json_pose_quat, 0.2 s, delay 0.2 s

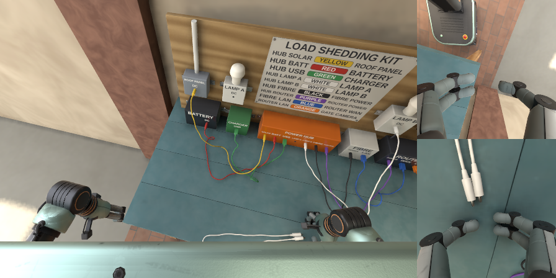R 219 -376 -1, 0 0 -100, 100 -3 0, 22, tips 0 -20 129, 12 19 130, -12 19 130. L 261 341 77, 0 0 -100, 0 100 0, 36, tips 0 27 129, 12 -26 130, -12 -26 130. Base. Head 0 58. Camera 119 1 817, 52 0 -85, 0 -100 0
{"right": {"position": [0.219, -0.376, -0.001], "rotation": [0.001, 0.719, 0.695, 0.001], "gripper": 0.022, "thumb": [0.000, -0.020, 0.129], "index": [0.012, 0.019, 0.130], "middle": [-0.012, 0.019, 0.130]}, "left": {"position": [0.261, 0.341, 0.077], "rotation": [0.001, 0.001, -1.000, 0.001], "gripper": 0.036, "thumb": [0.000, 0.027, 0.129], "index": [0.012, -0.026, 0.130], "middle": [-0.012, -0.026, 0.130]}, "base": [0.000, 0.000, 0.000], "head": [0.001, 1.020]}

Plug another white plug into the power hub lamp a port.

{"right": {"position": [0.219, -0.344, 0.016], "gripper": 0.023, "thumb": [0.000, -0.021, 0.130], "index": [0.012, 0.019, 0.131], "middle": [-0.012, 0.019, 0.131]}, "left": {"position": [0.261, 0.340, 0.077], "gripper": 0.037, "middle": [-0.012, -0.027, 0.130]}, "head": [-0.001, 1.018]}
